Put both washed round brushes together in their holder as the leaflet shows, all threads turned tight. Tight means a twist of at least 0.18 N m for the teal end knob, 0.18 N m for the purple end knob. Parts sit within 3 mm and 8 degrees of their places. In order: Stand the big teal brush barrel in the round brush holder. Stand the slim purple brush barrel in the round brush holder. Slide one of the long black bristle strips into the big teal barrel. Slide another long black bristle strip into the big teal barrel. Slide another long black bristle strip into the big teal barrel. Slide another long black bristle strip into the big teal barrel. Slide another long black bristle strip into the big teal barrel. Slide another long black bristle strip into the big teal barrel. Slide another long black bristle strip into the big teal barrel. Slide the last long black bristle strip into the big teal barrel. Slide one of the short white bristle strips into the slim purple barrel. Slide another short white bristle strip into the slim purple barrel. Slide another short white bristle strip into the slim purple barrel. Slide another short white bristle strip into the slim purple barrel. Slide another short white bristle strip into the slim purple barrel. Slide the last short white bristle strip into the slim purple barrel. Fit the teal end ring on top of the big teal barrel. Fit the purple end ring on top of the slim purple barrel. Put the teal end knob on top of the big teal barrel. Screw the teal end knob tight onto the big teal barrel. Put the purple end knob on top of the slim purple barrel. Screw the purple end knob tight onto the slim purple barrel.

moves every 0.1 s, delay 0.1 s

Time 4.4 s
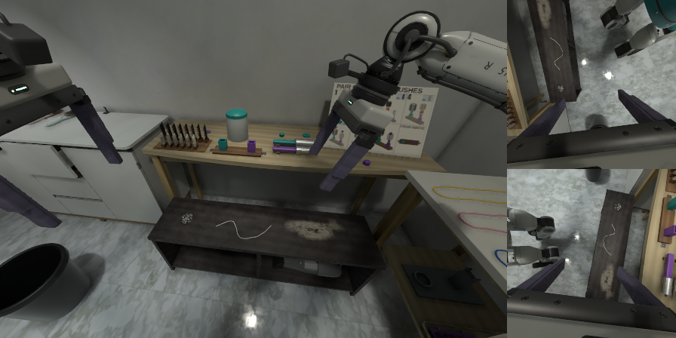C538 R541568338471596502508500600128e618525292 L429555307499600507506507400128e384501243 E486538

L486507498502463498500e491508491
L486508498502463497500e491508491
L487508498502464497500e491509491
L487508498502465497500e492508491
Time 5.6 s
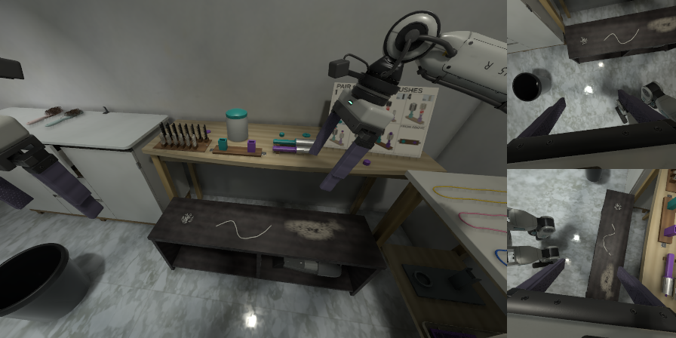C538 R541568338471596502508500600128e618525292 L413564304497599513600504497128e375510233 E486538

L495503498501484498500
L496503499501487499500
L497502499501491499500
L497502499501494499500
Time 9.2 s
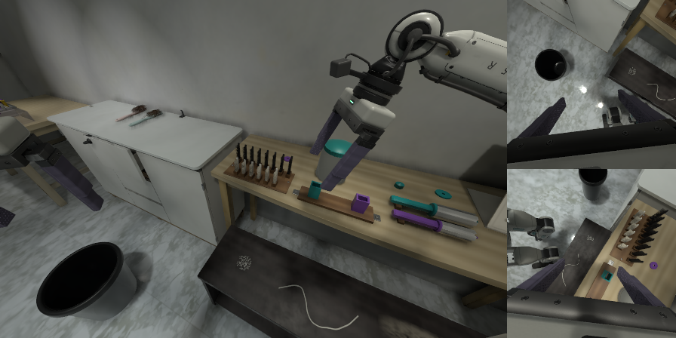C538 R542568338471596503509500600128e618525292 L411566304496599514597500524128e374512231 E486538

L500500500 B500500428
R500500499 B500500432
B500500439
B500500448
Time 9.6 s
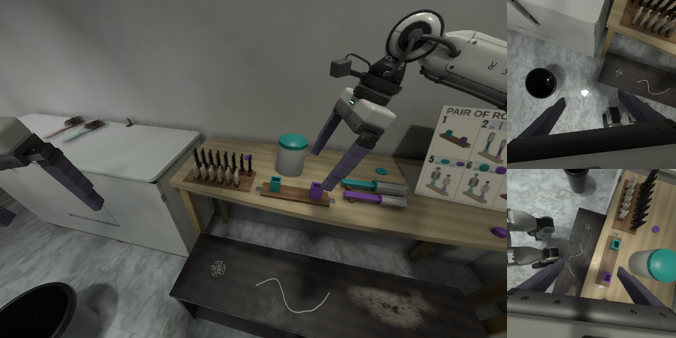C538 R542568338471596503509500600128e618526292 L411566304496599514597500524128e374512231 E486538

B500500459
R499500500 L499500499 B500500471
B500500484
R498500501500499500500 L499500499
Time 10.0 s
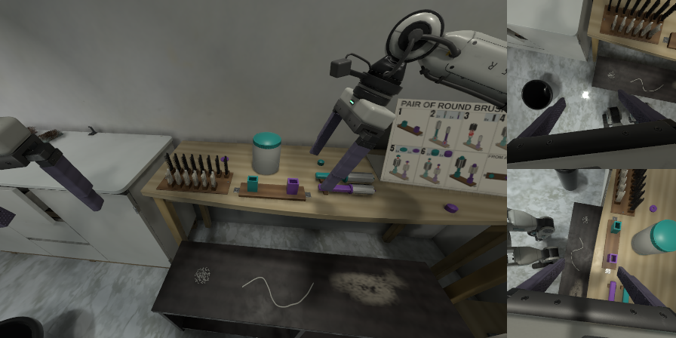C538 R542568338471596503509500600128e618526292 L411566303496599514597500524128e374512231 E486538

hold
R500500500500500500500
hold
R500500500
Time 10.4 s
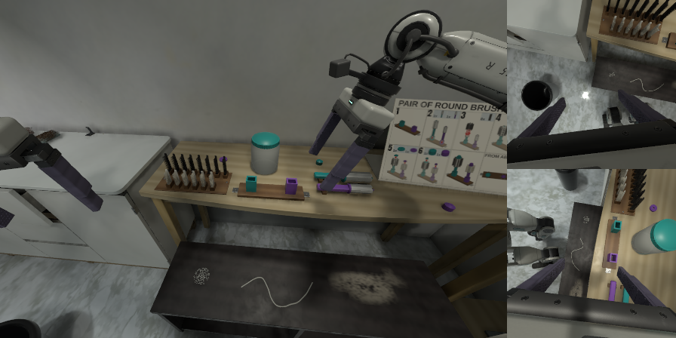C538 R541568338471596503508500600128e618526292 L411566303496599515597500524128e374512231 E486538

hold
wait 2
R508504506500500502493
R517509514500500503479
R527514523500500505500
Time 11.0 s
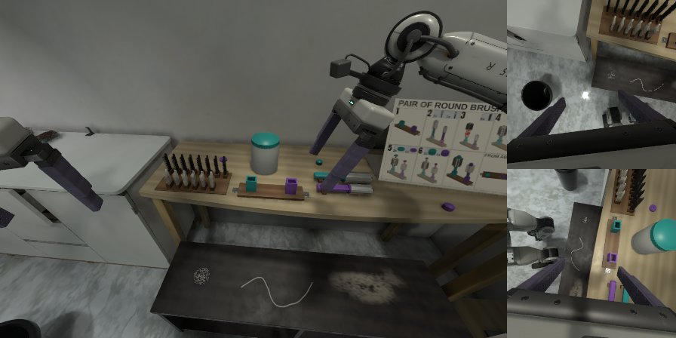C538 R544569340469595503508500600128e620527291 L411566303496599515597500524128e374512231 E486538

R535517529501499507463
R540520533501499509500
R542521535501499509460
R542521535501499508460
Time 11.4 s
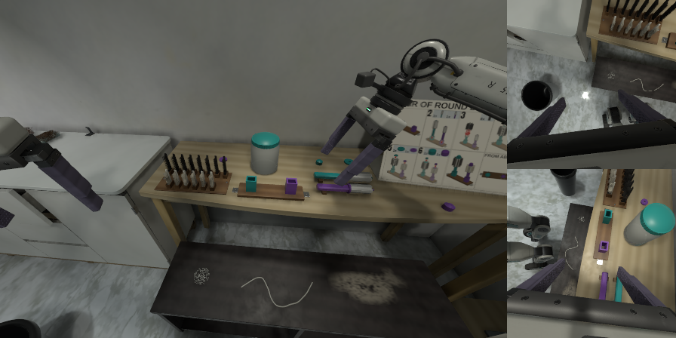C538 R559577353458591502507501600128e623533287 L411566303496599515597500524128e374512231 E486538

R542521535501500508460
R541521535501500508460
R539520533501500507460e484504520
R531519528501500506460
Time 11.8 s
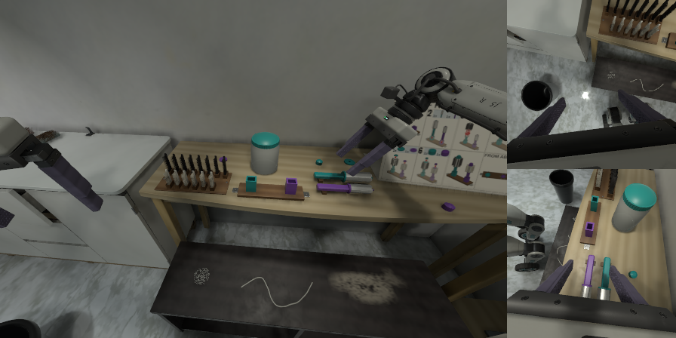C538 R578586368446584502506501600087e619537293 L411566303496599515597500524128e374512231 E486538

R522517522501500505470
R516517519501500504490
R507517514
R497518508500500501500
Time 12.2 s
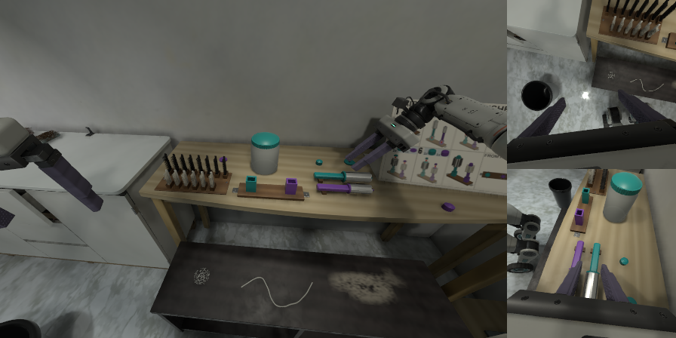C538 R587594377440580503505500600046e608540303 L411566303496599515597500524128e374512231 E486538

R494513504
hold
hold
hold
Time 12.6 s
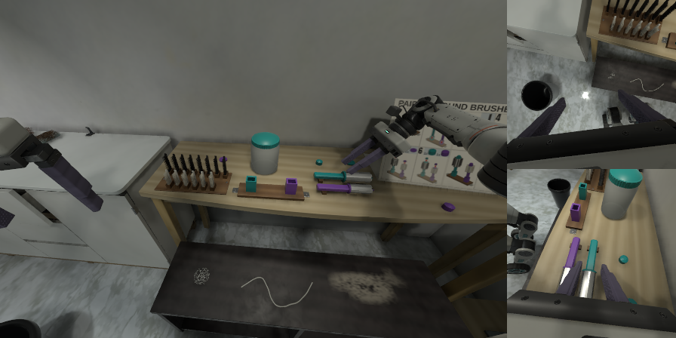C538 R586598379439579503505500600046e607542304 L411566303496599515597500524128e374512231 E486538

R493508500500501499500
R487516500500502500500
R485520500500502500500
R485521500
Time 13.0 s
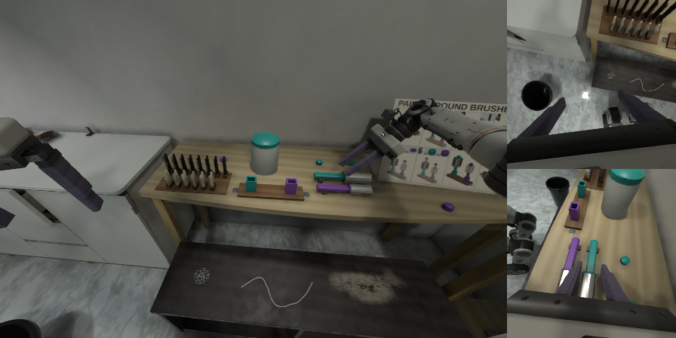C538 R582603379440580504507500600046e610544302 L411566303496599515597500524128e374512231 E486538

R486519500501501500500
R489515501
R494508501
hold
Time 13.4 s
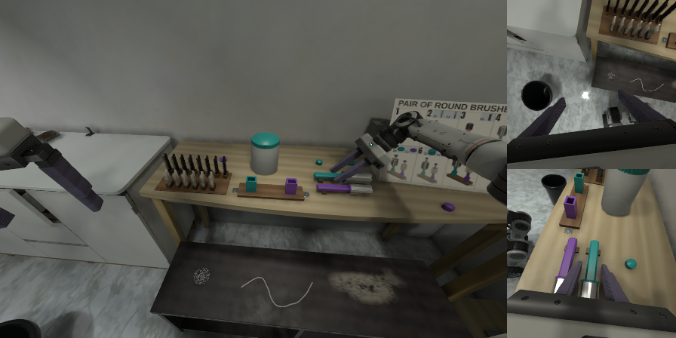C538 R577610379440580505508500600046e610547301 L411566303496599515597500524128e374512231 E486538

hold
R500500500500500500460
R500500500500500500460
R500500500500500500460
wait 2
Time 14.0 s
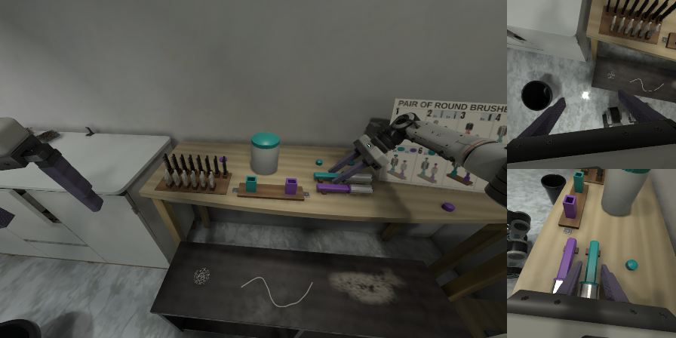C538 R576611379440580505508500600025e610547301 L411566303496599515597500524128e374512231 E486538

R500500500500500500475
hold
hold
R500488500
R500476499
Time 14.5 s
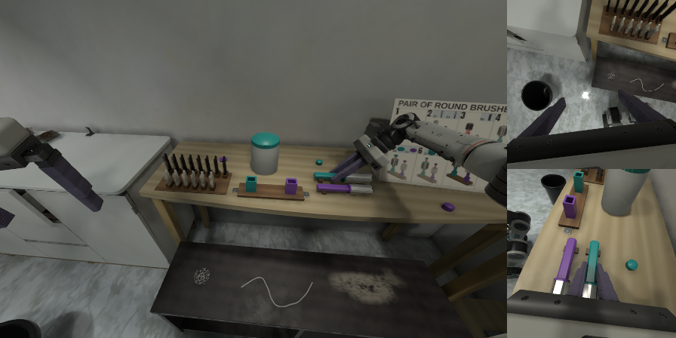C538 R576609379440580505508500600023e611546301 L411566303496599514597500524128e374512231 E486538

R497464498500498498500
R491459496499494494500
R478463492500486487500
R466471488501479479500e478470516
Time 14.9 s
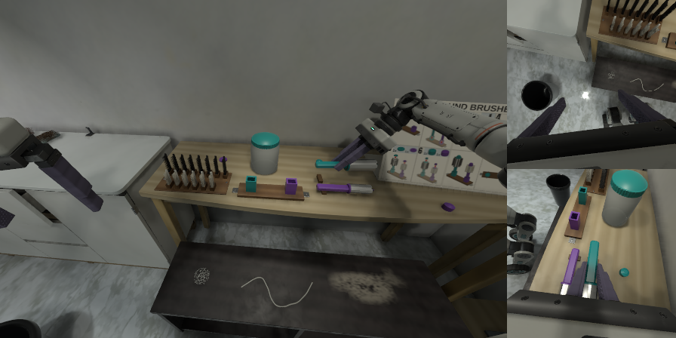C538 R572593377448585500498499600023e609538302 L411566303496599514597500524128e374512231 E486538

R460478487503476475500
R460481488506474474500
R460483489508473475500
R459484490510474476500
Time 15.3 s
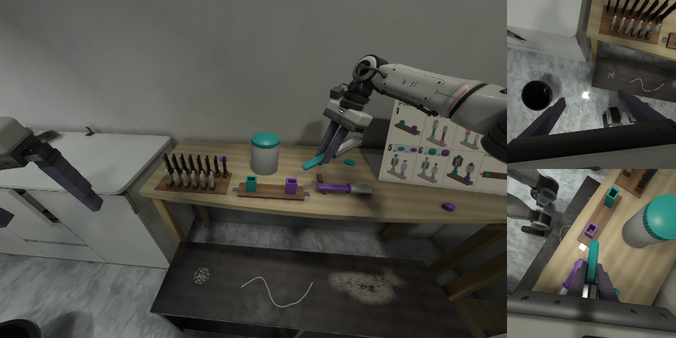C538 R554584372486599494460499592023e597526309 L411566303496599514597500524128e374512231 E486538

R459487492513475478500
R459489493515475480500
R459491495516476482500
R459492496517476483500
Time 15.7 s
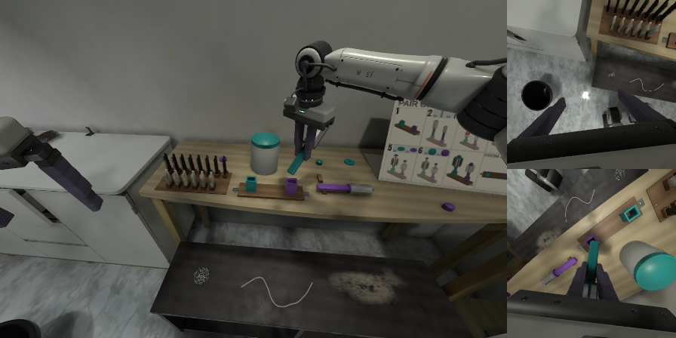C538 R536579369516597517428499570023e585518312 L411566303496599514597500524128e374512231 E486538

R458495496518476485500
R458496496519477488500
R458497496520477490500e479488500
R456497497521477492500
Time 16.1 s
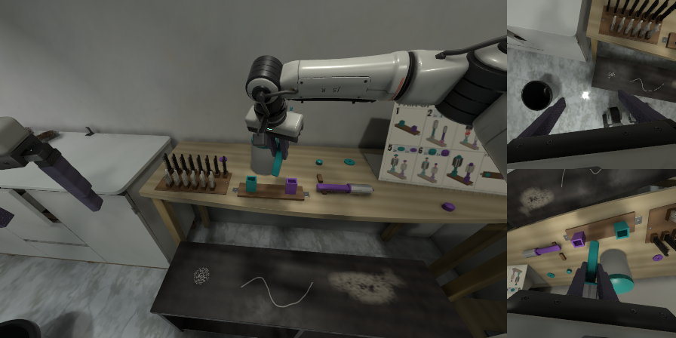C538 R518577367523583551408500540023e575512313 L411566303496599514597500524128e374512231 E486538

R456497496521478494500
R459498496520479496500
R471505497515485498500
R483511498508492499500
